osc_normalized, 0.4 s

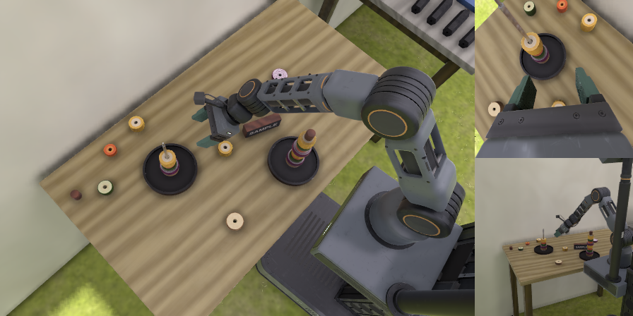R 608 146 143, 45 56 -70, 77 -64 -1, 69. Base. Camera 332 453 1000, 17 -33 -93, -78 -62 8

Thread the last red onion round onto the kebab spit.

[-0.038, -0.599, -0.085, -0.011, 0.012, -0.164, -0.48, 0.000, 0.000, 0.000]
